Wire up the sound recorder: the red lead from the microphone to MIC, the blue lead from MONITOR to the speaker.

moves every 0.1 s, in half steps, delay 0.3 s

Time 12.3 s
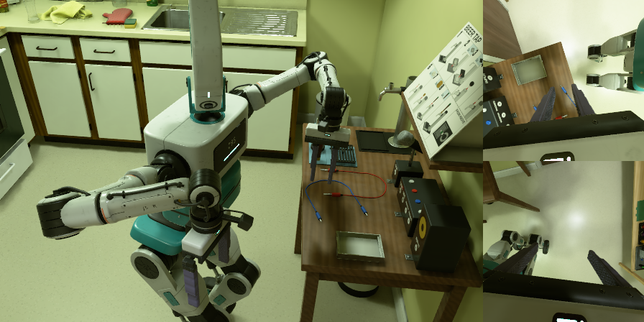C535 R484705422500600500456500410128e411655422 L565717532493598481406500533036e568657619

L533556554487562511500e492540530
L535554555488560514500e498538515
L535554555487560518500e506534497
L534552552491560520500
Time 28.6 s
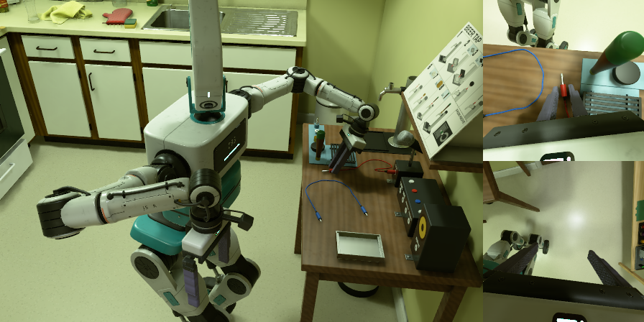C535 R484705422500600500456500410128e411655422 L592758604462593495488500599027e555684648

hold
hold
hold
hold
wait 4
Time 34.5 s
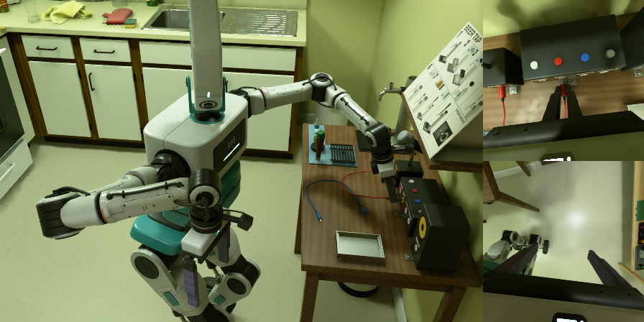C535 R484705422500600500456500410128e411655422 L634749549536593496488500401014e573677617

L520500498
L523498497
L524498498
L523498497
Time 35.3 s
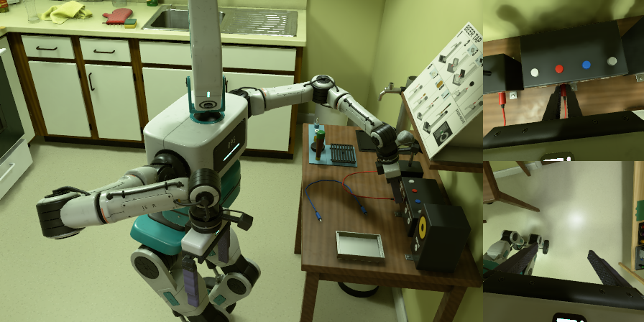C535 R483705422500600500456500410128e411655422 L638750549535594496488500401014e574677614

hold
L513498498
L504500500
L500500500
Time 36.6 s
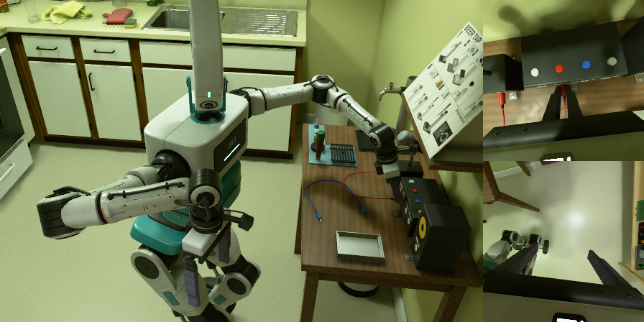C535 R484705422500600500456500410128e411655422 L638750549537593496488500401014e574677616

L498498499
L490484501
L480470502500502500500
L475464499500514500500e489482526
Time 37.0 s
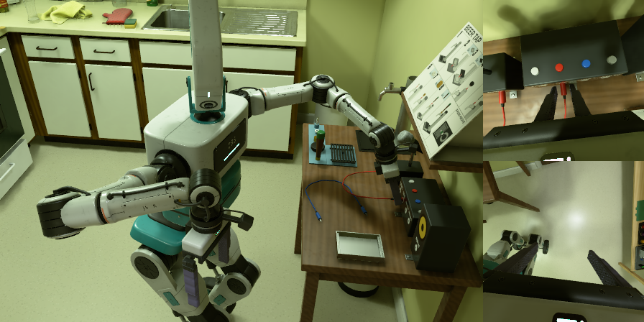C535 R484705422500600500456500410128e411655422 L637750549537593496488501401033e574677615

L471470497499530502500e488482528
L473484494501544503500
L474500492501554503500
L471504490501560503500
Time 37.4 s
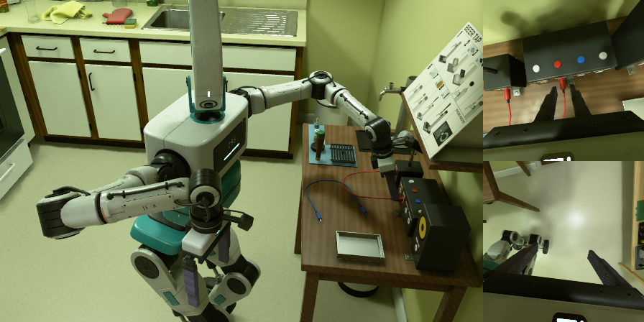C535 R484705422500600500456500410128e411655422 L633743549537593493481500402033e573675619

L465504493501560503500
L458502492502560501500
L453506494502560501500
L453512494501560503500
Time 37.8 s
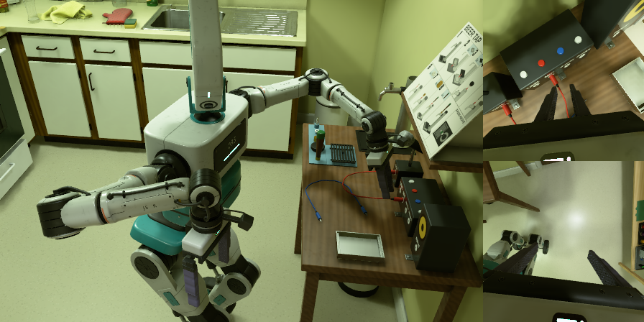C535 R484705422500600500456500410128e411655422 L627743548529594480443500418033e570675625

L454518496501560503500e491504516
L458524497502554501500
L463526497500546500500
L470528496500536500500
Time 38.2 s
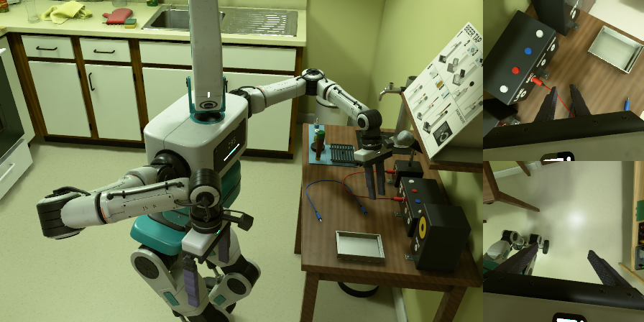C535 R484705422500600500456500410128e411655422 L617744546517594470413500451033e568678631

L478526499500526500500
L487516499500514500500
hold
hold
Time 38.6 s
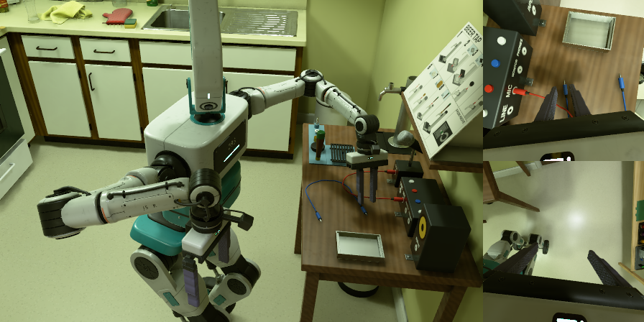C535 R484705422500600500456500410128e411655423 L610749546508594467402500479033e567680633

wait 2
L503520499502498501494
L503536499502496501491
L503536499500494500500
L502526501
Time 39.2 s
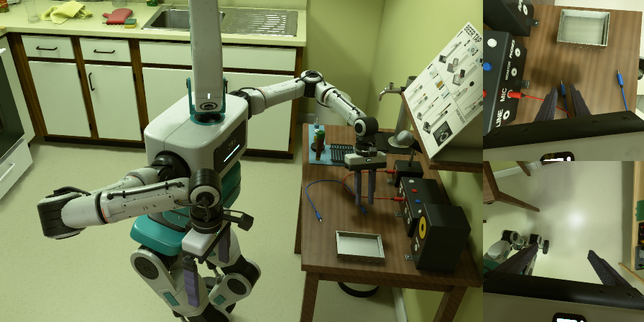C535 R484705422500600500456500410128e411655423 L608752546506594466401500485033e567681633

L502514501
hold
hold
L500500500500500500477
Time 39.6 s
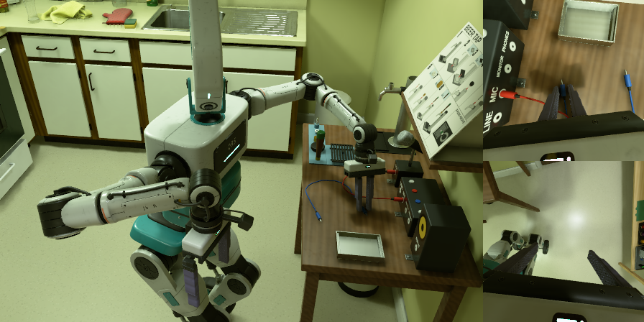C535 R484705422500600500456500410128e411655423 L609758545506594467402500482024e567683632

hold
hold
hold
hold
hold
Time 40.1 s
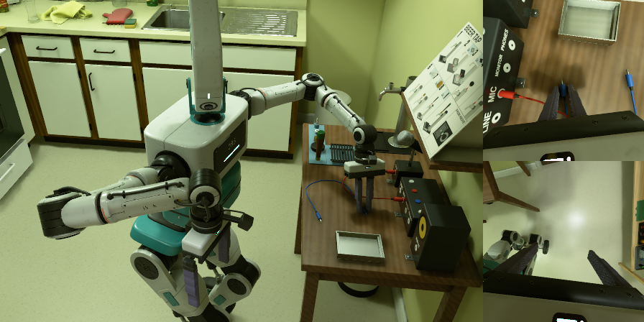C535 R484705422500600500456500410128e411655423 L609759546506594467402500482014e567683632

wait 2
L504474498500492500500
L507448495500484500500
L515440490500470500500
L521450487500456500500
L528464484500448500500e511476476
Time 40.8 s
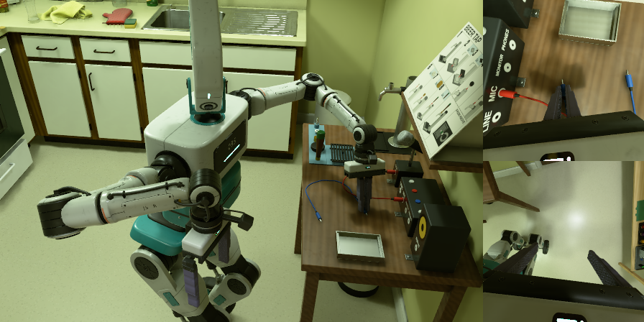C535 R484705422500600500456500410128e411655423 L609757545507594467402500480011e567683632

L528476484502444501500e514474469
L528486484502444501500
L527494486500444500500
L527498486500442500500
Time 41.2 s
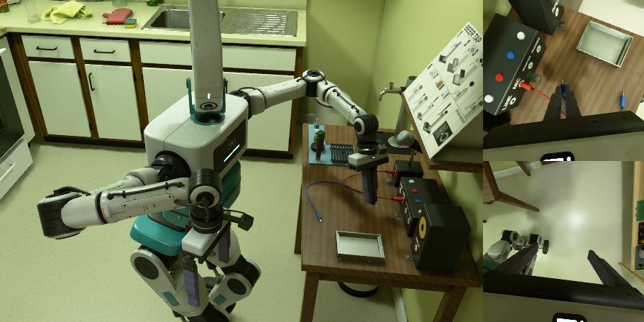C535 R484705422500600500456500410128e411655422 L614746543516594471413500451011e568678629

L527504486500442500500
L524510486500444500500
L523514488500450500500
L527514490500458500500e512498456
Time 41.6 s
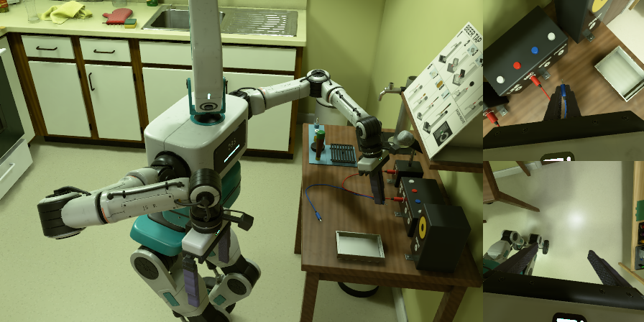C535 R484705422500600500456500410128e411655423 L620744539526595481441500419011e572675621

L530514492500464500500e510494455
L532514493500476500500e508500463
L528510495499486497500e505506475
L517506498
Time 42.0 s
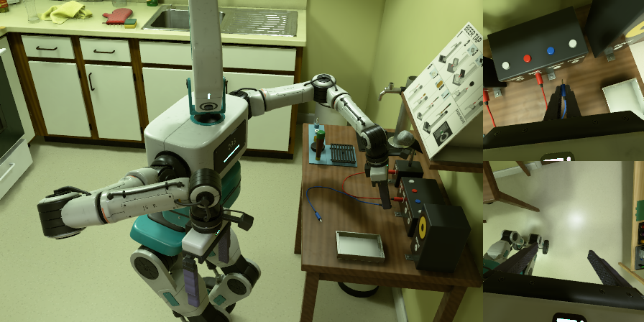C535 R484705422500600500456500410128e411655423 L625747537531595492475500403011e575675611

L504502500500498500500
hold
hold
L500500500
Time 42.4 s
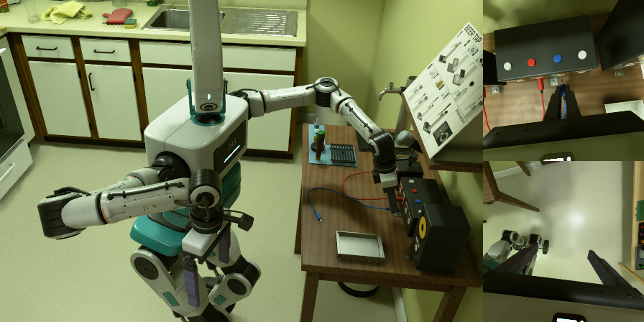C535 R484705422500600500456500410128e411656423 L631749536532595496488500401011e576675605

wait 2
L503500499
L506498501498500499500
L507498500
L509500501
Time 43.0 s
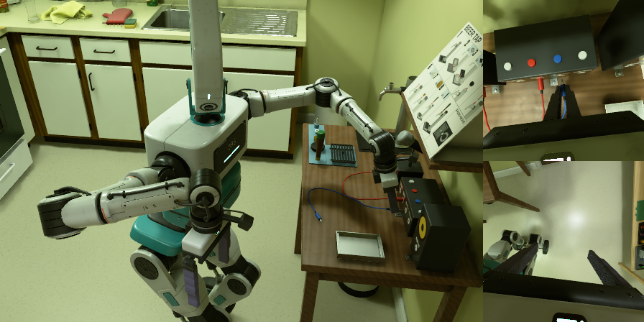C535 R484705422500600500456500410128e411656423 L631749536532595497488500401011e576675605

L510500499
L510500499
L510500499
L510500499
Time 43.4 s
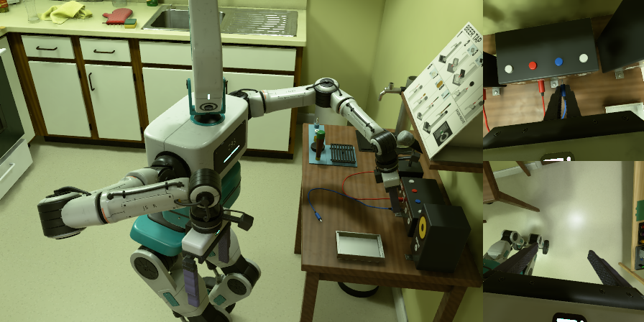C535 R484705422500600500456500410128e411656423 L632749536532595496488500401011e576676605

L512498500
L513498498
L514498499
L514498499
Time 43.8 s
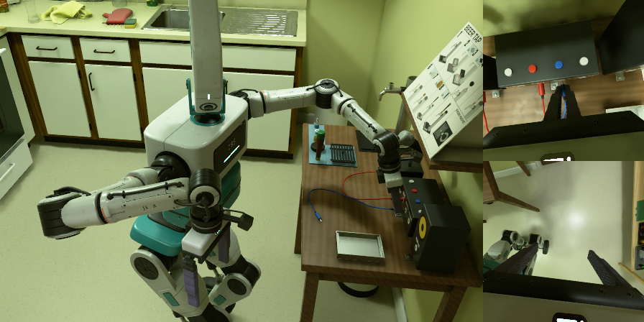C535 R484705422500600500456500410128e411656423 L634749535532595496488500401011e576676603

L517498498
L520498498
L522498499
L524498498
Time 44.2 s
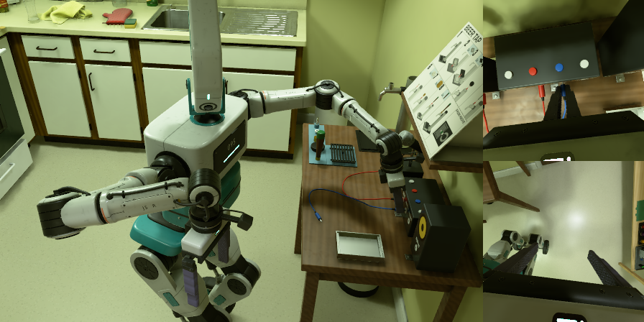C535 R483705422500600500456500410128e411656423 L635749535531595496488500401011e576676602

L522498499
hold
hold
L512498500
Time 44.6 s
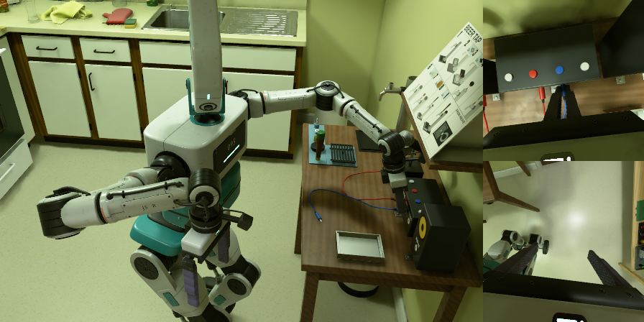C535 R483705422500600500456500410128e411656423 L636749535530595496488500401011e576677601

L504498500
L500498500
L497498501
hold
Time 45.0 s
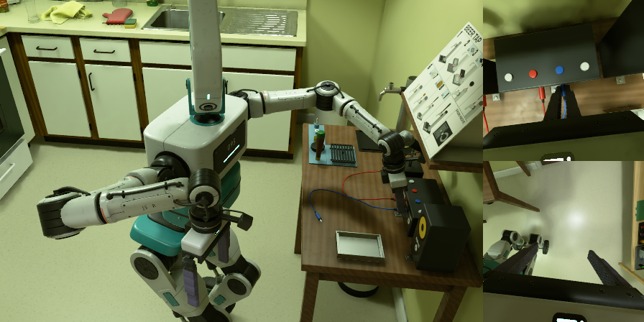C535 R484705422500600500456500410128e411656423 L636749535531595496488500401011e576677601

L497498501
hold
hold
L500500500
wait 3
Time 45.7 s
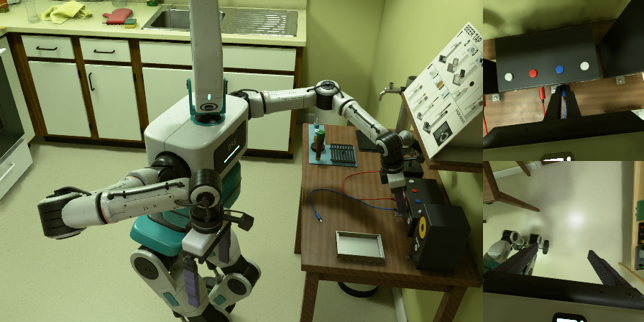C535 R484705422500600500456500410128e411656423 L636749535533594496488500401011e576677602

L499500502500500500521
hold
hold
hold
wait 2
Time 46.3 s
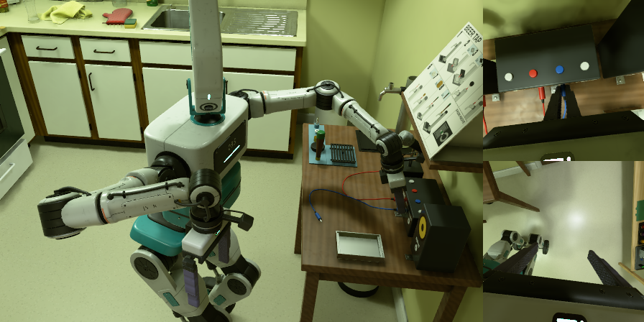C535 R484705422500600500456500410128e411656423 L636749535532594496488499401011e576677602

L496494500
L486478501
L473464503500504500500
L457458503501516498500
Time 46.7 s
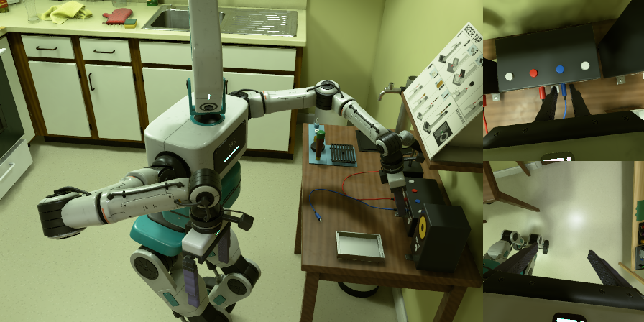C535 R484705422500600500456500410128e411656423 L636749535532595496488500401032e576677603

L442464501499528497500
L428476500499542497500
L414488501499552497500e481494565
L401494500498558496500e476498569
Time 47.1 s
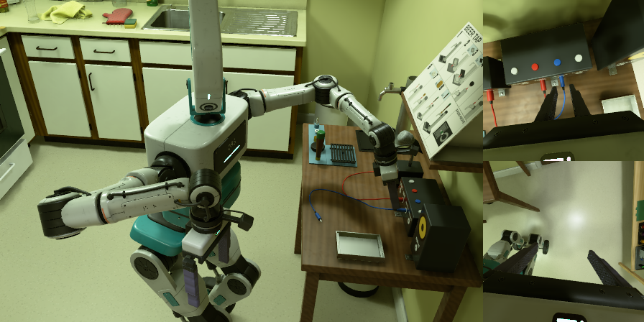C535 R484705422500600500456500410128e411656423 L629742536533594493480500402032e575674607

L392498500498560496500e474506568
L388504502497560498500e473512563
L385512503497558498500e472516560
L384524505497558498500e473518551
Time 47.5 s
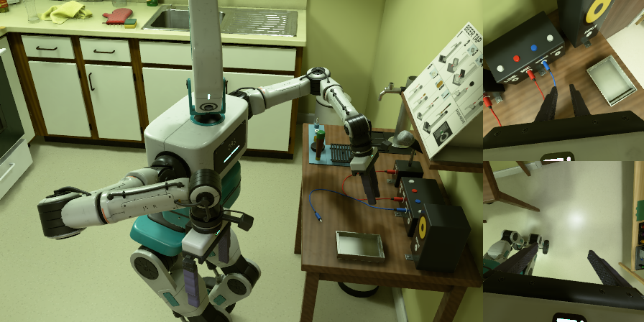C535 R484705422500600500456500410128e411656423 L609739536531593479444500417032e571672621

L390532503496556500500e474518545
L404538502497548501500
L422540503499538502500
L443536502499528502500
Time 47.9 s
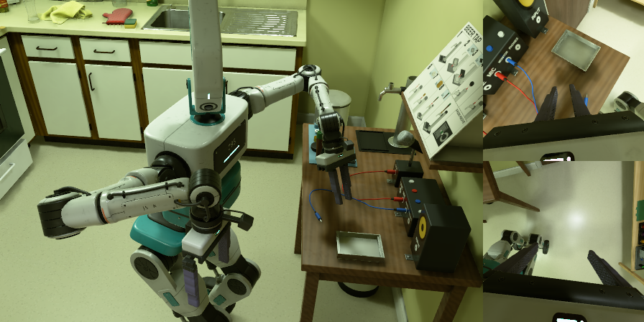C535 R484705422500600500456500410128e411656423 L585742537522591465414501449032e565676634

L462528501499518502500
L481514501
hold
L500500500
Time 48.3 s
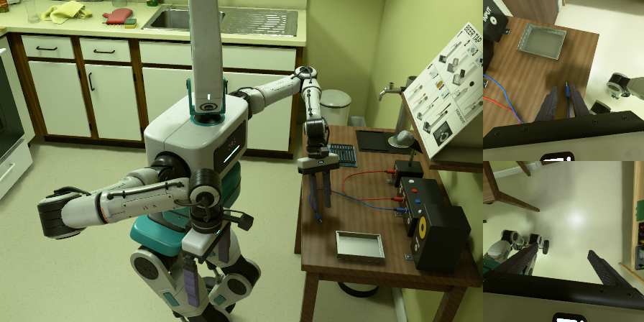C535 R484705422500600500456500410128e411656423 L571749537513591459404500471032e562680639

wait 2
L500520500500500500495e503498499
L500538500500498500492
L500538500
L500528500
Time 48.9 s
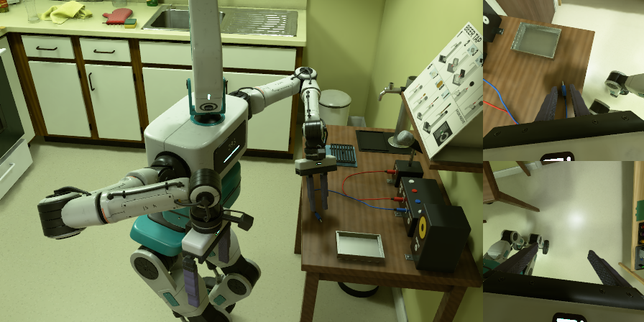C535 R484705422500600500456500410128e411656423 L568751538511591459403500474032e562680640

L500512500
hold
hold
L500500500500500500476
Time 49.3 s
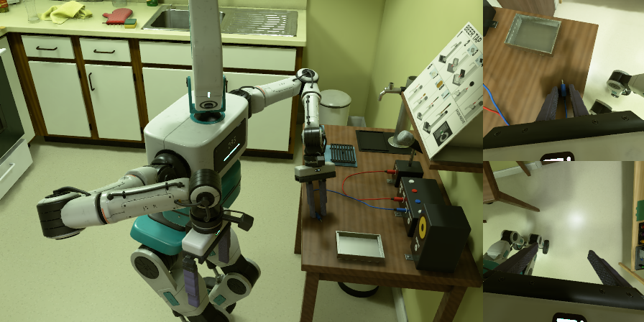C535 R484705422500600500456500410128e411655422 L568758537511591459404500473023e563682639

hold
hold
hold
hold
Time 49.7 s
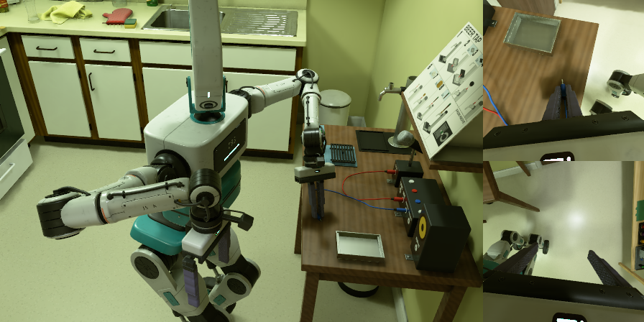C535 R484705422500600500456500410128e411655422 L568759538511591459404500473011e563682639

hold
L508474493500494500500
L522450483500488500500
L541444466500476500500
L562452448500462500500
L577462434500452500500e544474412
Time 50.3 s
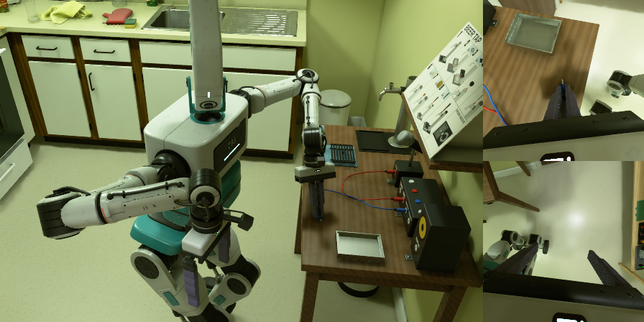C535 R484705422500600500456500410128e411655422 L569757537512590459404500471011e563682638

L586474427500448500500e541470397
L590484425501446498500e536482389
L590492425501444498500e528492387
L591498426500442500500e520498382
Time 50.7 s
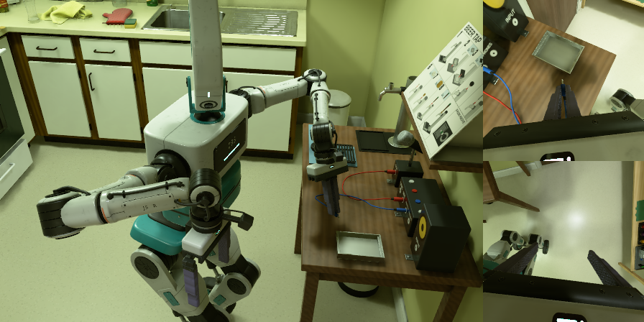C535 R484705422500600500456500410128e411655422 L581746527521591464415499448011e570676625

L590504428498444499500e510504379
L585510429499446497500e500510380
L581514436499450497500e491514384
L571514449499460497500e485516401
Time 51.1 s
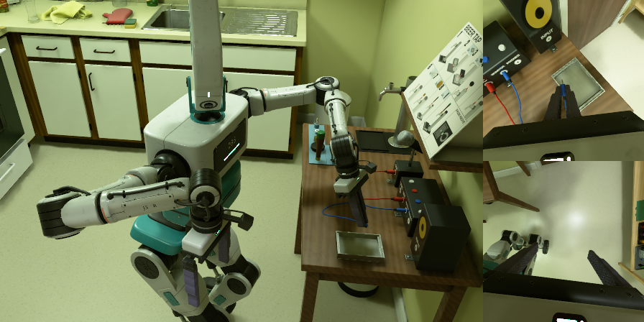C535 R484705422500600500456500410128e411655422 L601744510533592477444500417011e576674600

L561514466499470497500
L548514481499480497500
L536514493499488497500
L522508499
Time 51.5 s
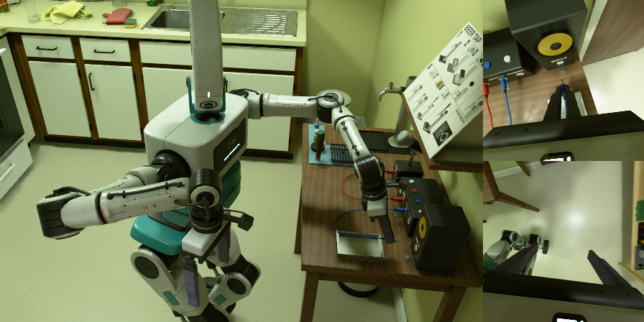C535 R484705422500600500456500410128e411655422 L618746496539592491478500403011e575676575

hold
hold
hold
hold
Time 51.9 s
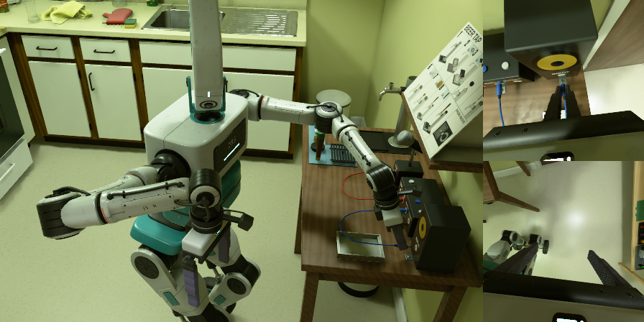C535 R484705422500600500456500410128e411655422 L625749493541591495488500401011e572679567

L502500501
L504502500502500501500
L507502500
L508500498
L510500499
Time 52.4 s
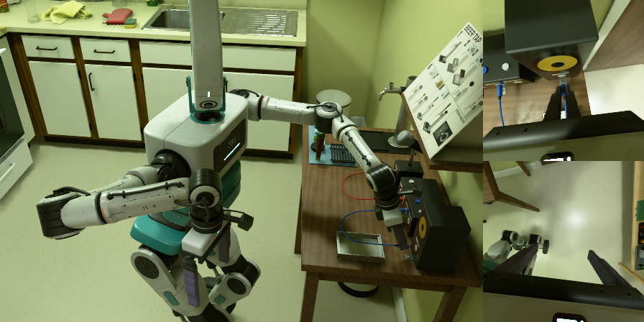C535 R484705422500600500456500410128e411655422 L626749493541591495488500401011e572679567

L510500499
L510500499
L510500499
L512498500
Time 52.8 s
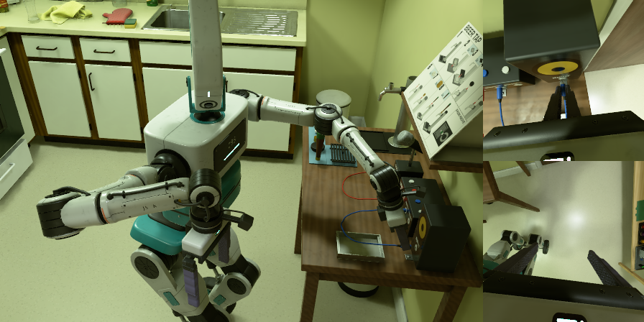C535 R484705422500600500456500410128e411655422 L628749493541591496488501401011e572680565

L513498498
L515498497
L514498499
L517498498
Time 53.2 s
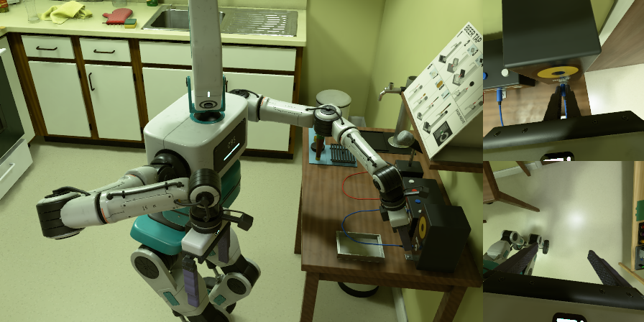C535 R484705422500600500456500410128e411655422 L629749493540592496488500401011e571680564

L520498498
L523498497
L527498497
hold
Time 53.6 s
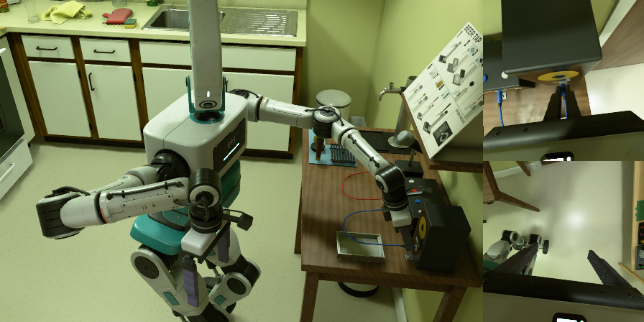C535 R483705422500600500456500410128e411655422 L630749493539592496488501401011e571681562

hold
L512498500
L504498500
L500498500
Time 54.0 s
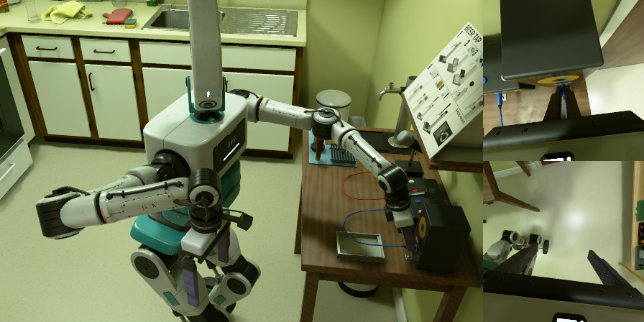C535 R483705422500600500456500410128e411655422 L631749492538592496488501401011e570681561

L497498501
hold
hold
L496498500500500500522
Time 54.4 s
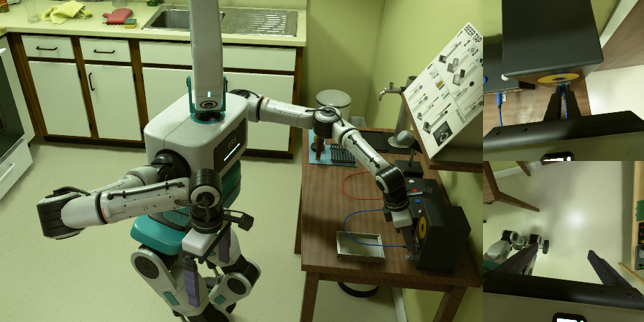C535 R484705422500600500456500410128e411655422 L631749492540591496488500401011e571681563

hold
hold
hold
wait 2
L499500502
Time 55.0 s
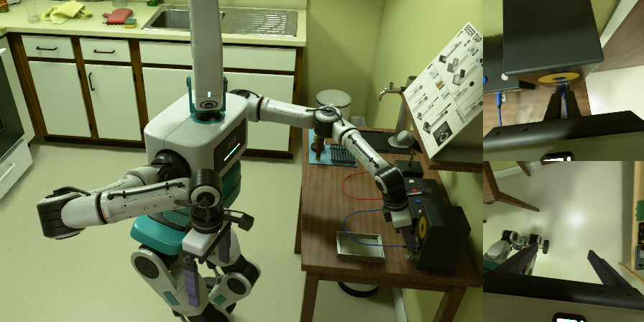C535 R484705422500600500456500410128e411655422 L631749493541591495488500401011e571681563

L492488502
L483472502
L470458504e505468515
L460448505499500502513e506462522
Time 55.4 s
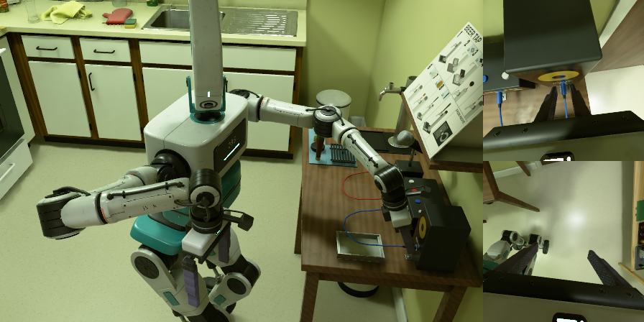C535 R484705422500600500456500410128e411655422 L630749493541591495488500401033e571681564

L448438507e505458524
L435430509502500501524
L428428509502500501500
L428430509500500500514
